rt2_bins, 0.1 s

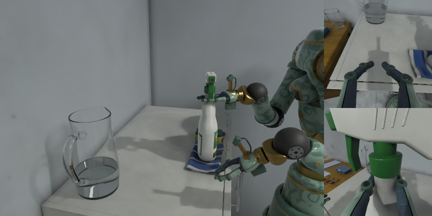R 390 180 204, 86 51 -3, 51 -86 0, 17, tips 0 -2 102, 0 26 104. L 335 367 80, 82 0 -57, 0 -100 0, 12, tips 0 11 97, 0 -11 97. Camera 331 870 415, 26 -91 -33, -96 -27 -1

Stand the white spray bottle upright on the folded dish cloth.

0 128 128 126 128 128 128 250 128 128 128 128 128 128 128 128 128 128 128 128 218 128 128 128 128 128 128
